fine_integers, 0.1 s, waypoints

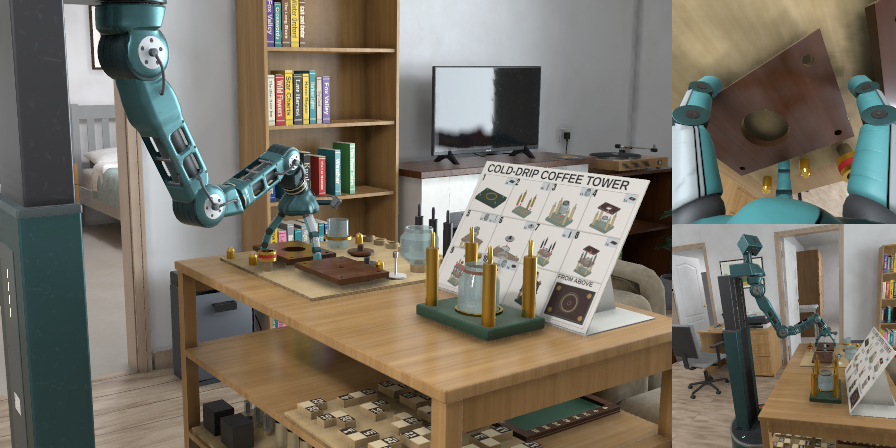R 524 157 852, 0 0 -100, -87 -50 0, 148, tips 0 -84 152, 75 43 151, -74 43 152. Base. Camera -456 -1562 1273, 53 83 -18, 84 -54 -1
52448,15746,85164,-27184,15707,28,14780,0,-8449,15201,7455,4304,15145,-7448,4300,15152,0,0,0

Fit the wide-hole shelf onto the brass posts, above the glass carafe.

52447,15756,85055,-27127,15830,-96,14038,0,-7726,15416,6250,3594,15551,-6283,3612,15543,0,0,-3
